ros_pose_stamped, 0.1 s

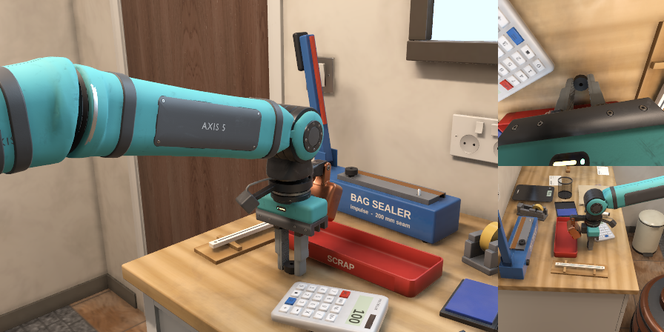R 594 242 16, 0 0 -100, -42 91 0, 24. Base. Camera 246 -423 417, 37 88 -29, 92 -39 -4
pose: {position: {x: 0.5944, y: 0.2425, z: 0.0155}, orientation: {x: -0.213, y: 0.977, z: -0.002, w: 0.001}}
gripper: {position: 0.0241}
base: {forward: 0.0000, left: 0.0000, turn_left: 0.000}

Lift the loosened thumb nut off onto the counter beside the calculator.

pose: {position: {x: 0.5948, y: 0.2419, z: 0.0152}, orientation: {x: -0.213, y: 0.977, z: -0.002, w: 0.001}}
gripper: {position: 0.0421}
base: {forward: -0.0002, left: 0.0000, turn_left: 0.000}
